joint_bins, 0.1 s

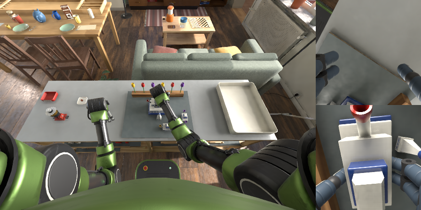R joints -27 17 82 -19 -64 -151, 587 0 930, -1 -1 -100, -100 -1 1, 52, tips 0 -34 144, 12 35 146, -12 35 147. L joints 14 -7 121 -11 -75 -164, 455 333 989, 0 0 -100, 86 51 0, 85, tips 0 52 145, 12 -50 146, -12 -50 147. Torso joints 745. Base. Head 0 60. Camera 100 1 1734, 49 0 -87, 0 -100 0

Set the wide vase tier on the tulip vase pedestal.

128 129 125 128 129 128 75 128 128 128 128 128 128 128 128 128 128 128 128 128 128 128 172 128 128 128 128 128 128 128 128 128 128 128 128 128 128 128
